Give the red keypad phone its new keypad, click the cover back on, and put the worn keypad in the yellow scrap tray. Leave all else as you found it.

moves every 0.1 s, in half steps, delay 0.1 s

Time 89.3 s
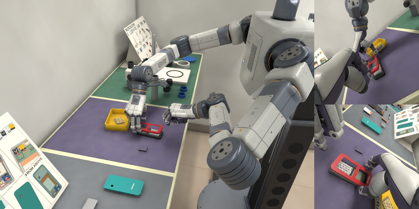C532 R486660464509599504467507406045t516515625i524575625m506576626r490543556l478541551e532601553 L516650455460591513586542471000t523455583i517451625m506457578r490460571l478462562e548608358

R501512497 L498502501501500502500t499500498l500500499
R503516498499504498500
R502516496499502498500 L497504502501500504500
R500514500 L496504501
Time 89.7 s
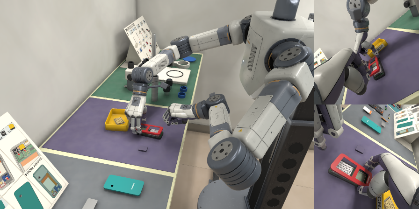C532 R486662464509600503466506406045t516515625i524575625m506576626r490543556l478541551e533602553 L515650455459590514586543471000t521456581i517453624m506456574r490460566l478461560e548608358

R500510500 L494506502501500504500
R501506502 L494506502503500505500
R503502501 L494506502503500508500
R507502500501500502500 L494506502503500508500
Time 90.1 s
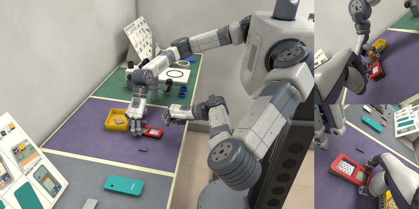C532 R486664464510599502466506406045t516515625i524575625m506576626r490543556l478541551e533603553 L514651455456589515584546472000t521456581i517453624m506456574r490460566l478461560e548609358

R507500500501500504500 L492508503502502506500
R507502500503500508500 L492508503502502506500
R507502500506498513500 L493508500503500508500
R506502501506496513500 L494506502
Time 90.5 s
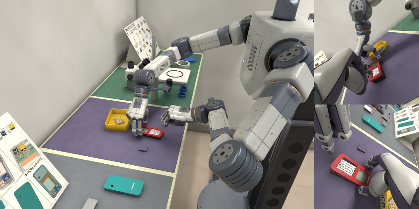C532 R487664464507600503466505406045t516515625i524575625m506576626r490543556l478541551e533603554 L512652456452586516582550472000t521456581i517453624m506456574r490460566l478461560e549610358

R504500502503492508500 L494506502502500506500
R501500504498492504500 L494504502
R499500506493494505500 L497506502502500503500
R501500504491496504500 L497504502502500503500
